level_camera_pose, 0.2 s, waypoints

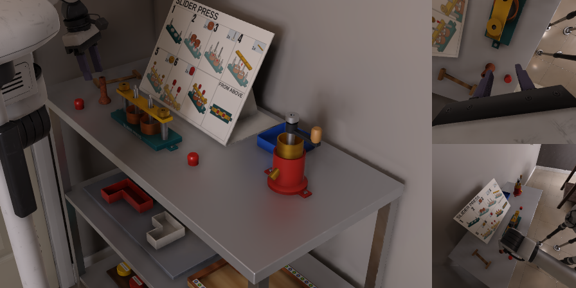R -336 623 1404, 18 98 -6, -30 0 -95, 48. Base. Camera 745, 0 52 85, 100 1 0
R416656601518598494470500405048 B500500500

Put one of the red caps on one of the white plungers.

R413657602522597500504499400048
